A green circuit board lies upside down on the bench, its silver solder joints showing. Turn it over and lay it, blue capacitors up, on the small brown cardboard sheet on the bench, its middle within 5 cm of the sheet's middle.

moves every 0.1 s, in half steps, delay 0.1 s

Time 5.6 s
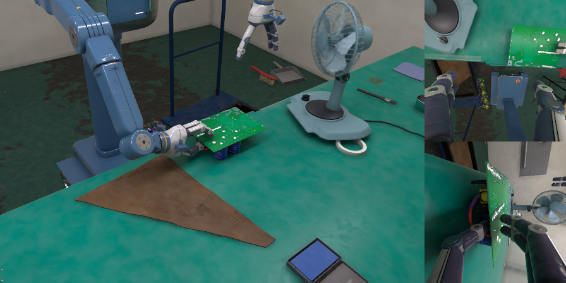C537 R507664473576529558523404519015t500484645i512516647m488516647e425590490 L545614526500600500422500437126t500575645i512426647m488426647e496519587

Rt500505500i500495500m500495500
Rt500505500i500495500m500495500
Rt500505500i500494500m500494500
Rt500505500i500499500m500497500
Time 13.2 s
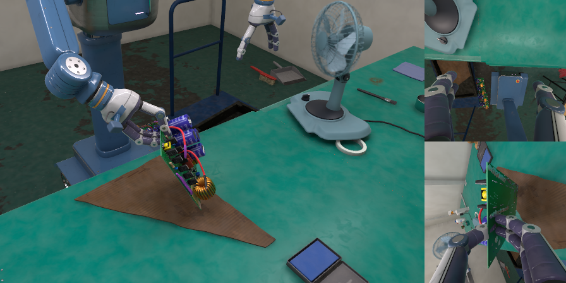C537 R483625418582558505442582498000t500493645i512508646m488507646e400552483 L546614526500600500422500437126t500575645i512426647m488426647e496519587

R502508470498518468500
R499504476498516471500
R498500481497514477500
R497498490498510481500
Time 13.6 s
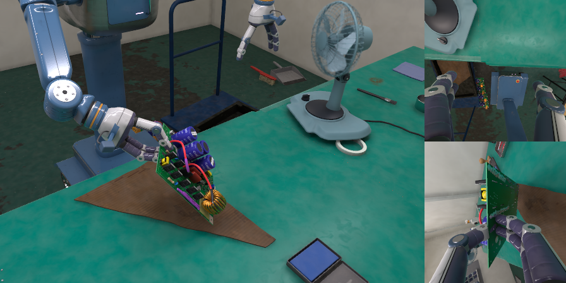C537 R484628411589545496455589503000t500493645i512508646m488508646e400558481 L546614526500600500422500437126t500575645i512426647m488426647e496519587

R498496494498506484500
hold
R494490505497502492500
hold
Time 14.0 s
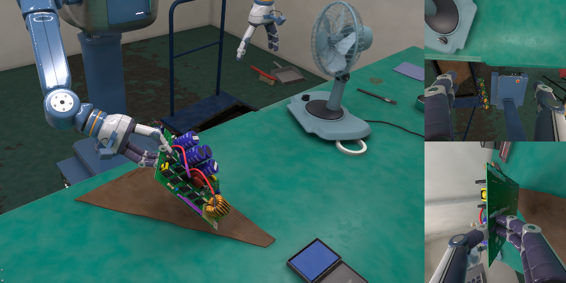C537 R485629408591540492461592504000t500493645i512508646m488508646e401562480 L546615526500600500422500437126t500575645i512426647m488426647e496519587

hold
R493488508497500492500
hold
R490498510
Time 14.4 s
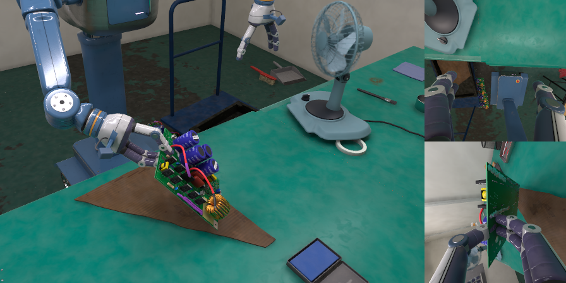C537 R485629409592539492461592504000t500493645i512508646m488508646e400562480 L546614526500600500422500437126t500575645i512426647m488426647e496519587

R486508518t500530478i500477488m500482492
R486520521
R490526516497502492500
R484526512496500495500
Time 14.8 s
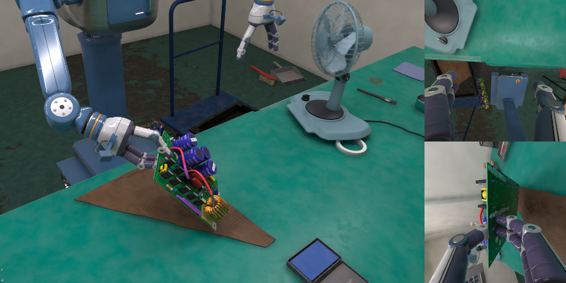C537 R484634411592538492462592503000t500493645i512509646m488508646e400563480 L545614526500600500422500437126t500575645i512426647m488426647e496519587

R477520510497500500500
R468518508500502503500
R461524508499502506500
R455536508499502511500
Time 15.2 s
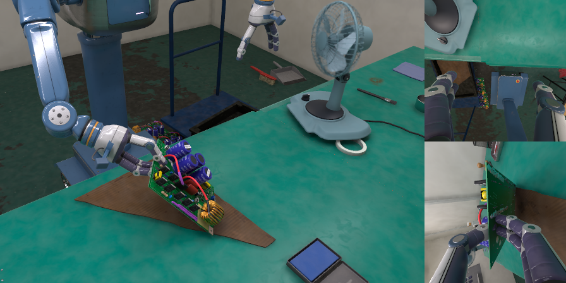C537 R479640412590542492458591503000t500494644i512508646m488508646e398564479 L545614526500600500422500437126t500575645i512426647m488426647e496519587

R458542508501502514500
R462550507502502516500
R468552505501500517500
R472554507501500517500
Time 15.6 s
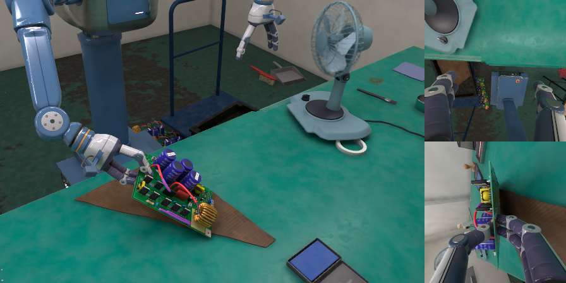C537 R472649412586551492449586504000t500496643i512508646m488508646e396565478 L545614526500600500422500437126t500575645i512426647m488426647e496519587

R475552507500502516500
R481552508500502516500
R485544507501500514500t500526481m500480491
R489540509501500514500
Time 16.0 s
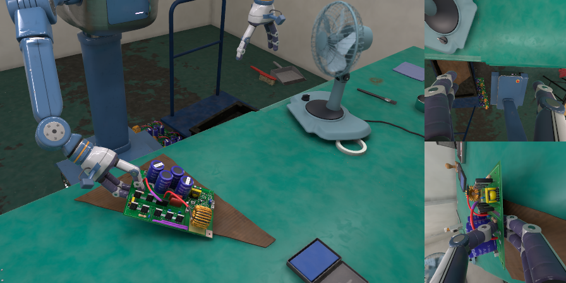C537 R468661412579560492440580505000t500497642i512509646m488509646e397570477 L545614526500600500422500437126t500575645i512426647m488426647e496519587

R492532509501500512500t500524482i500475487m500479490
R495520507499500508500
R493516508
R495506507500502503500t500520488i500475487m500475487
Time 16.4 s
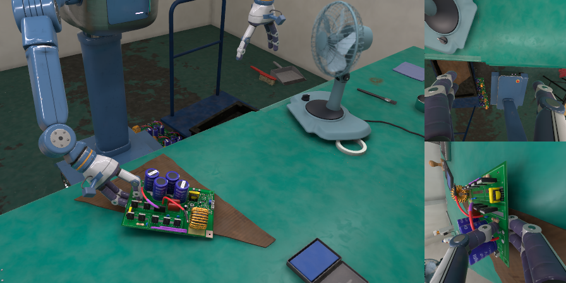C537 R467668412575566493434575505000t500499641i512510647m488510647e399575477 L545614526500600500422500437126t500575645i512426647m488426647e496519587

R495500507
R495496507498500501500
hold
hold
R493496508502500519500t500517489i500477488m500478488
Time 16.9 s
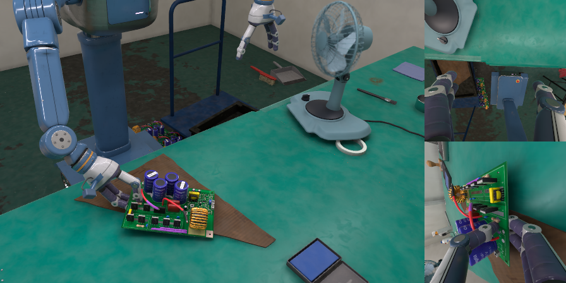C537 R467670413574566493434575505000t500499641i512510647m488510647e400576477 L545614526500600500422500437126t500575645i512426647m488426647e496519587

R488494507504500530500t500503497i500490494m500490494
R487490506501502530500t500487503i500504498m500505498
R485492507500502526500t500481504i500510499m500510499
R488490507501500524500t500481505i500511500m500511500
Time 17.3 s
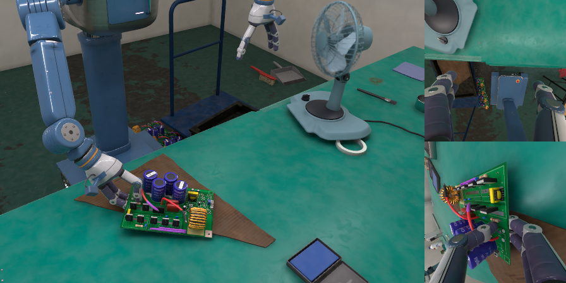C537 R465670413562578494422562507002t500493642i512512646m488512646e402572478 L546614526500600500422500437126t500575645i512426647m488426647e496519587

R491490507502500522500t500483503i500509500m500510500
R488492507501500517500t500487502i500506500m500506500
R485492507500500513500
R478492507t500494501i500501500m500500501
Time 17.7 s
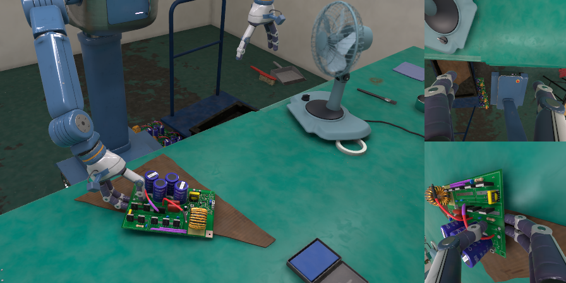C537 R463669413551586495414551507031t500475646i512523647m488524646e404570479 L545614526500600500422500437126t500575645i512426647m488426647e496519587

R472494510t500497501i500498500m500497500
R463492509t500500501i500496500
R455484508t500505499m500497500
R452466507t500507499
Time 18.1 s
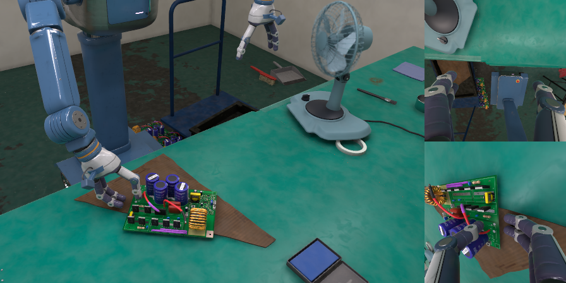C537 R458668414549587495414550507032t500472647i512521647m488522647e400565479 L545614526500600500422500437126t500575645i512426647m488426647e496519587

R452450507500502497500
R455432508499502493500
R459420507499500493500
R468420505499500493500
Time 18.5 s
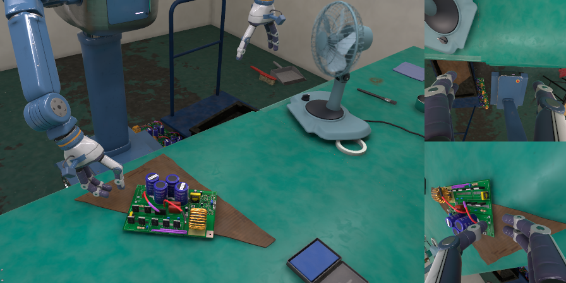C537 R449657414553585494416553507025t500478646i512520646m488520647e388554480 L545614526500600500422500437126t500575645i512426647m488426647e496519587

R477430506499500493500
R482446504501500494500
R487468503501500494500
R492484503
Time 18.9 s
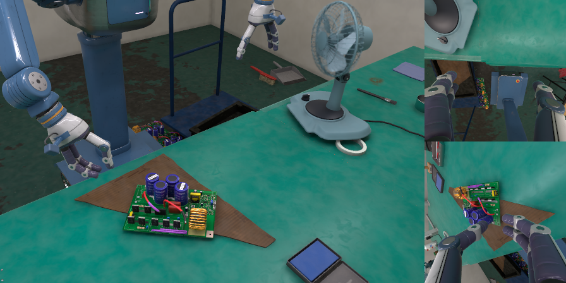C537 R446645415557582494418557507025t500478646i512520646m488520647e381548482 L545614526500600500422500437126t500575645i512426647m488426647e496519587

hold
R494496502
hold
hold
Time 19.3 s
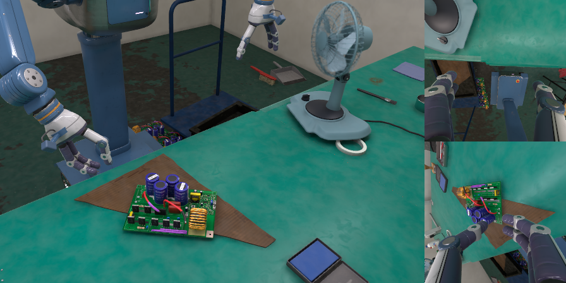C537 R446643415558581494419558507025t500478646i512520646m488520647e380548482 L545614526500600500422500437126t500575645i512426647m488426647e496519587

hold
hold
hold
hold
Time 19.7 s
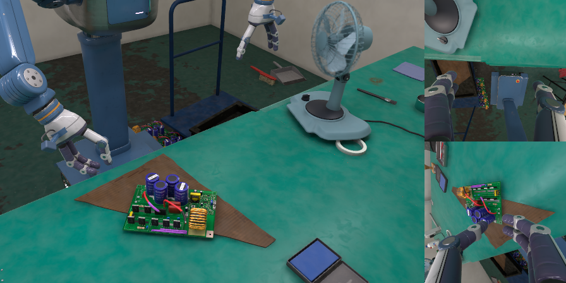C537 R445643415558581494419558507025t500478646i512520646m488520647e380548482 L545614526500600500422500437126t500575645i512426647m488426647e496519587

hold
hold
hold
hold
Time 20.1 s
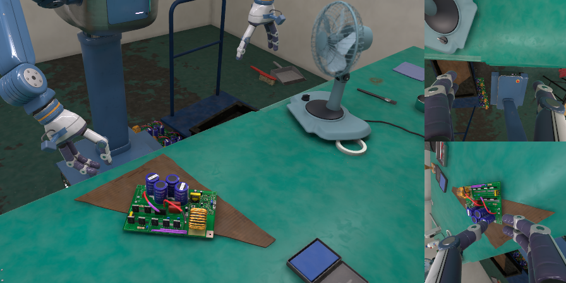C537 R445643415558581494419558507025t500478646i512520646m488520647e380548482 L545614526500600500422500437126t500575645i512426647m488426647e496519587

done
